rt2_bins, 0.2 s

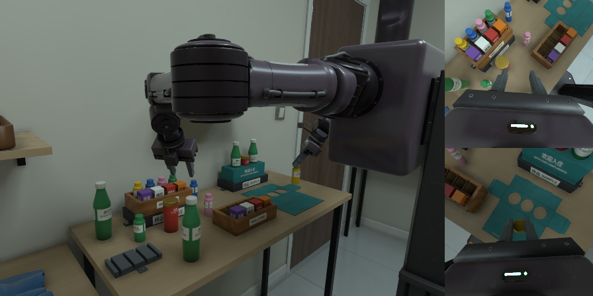R 431 -247 161, 44 32 -84, 58 -81 0, 23. L 459 314 225, 34 -47 -82, -81 -59 0, 46. Base. Camera -181 748 458, 72 -66 -20, -67 -74 3

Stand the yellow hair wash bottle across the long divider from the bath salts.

0 136 163 133 128 128 143 208 128 128 128 128 128 128 149 128 128 128
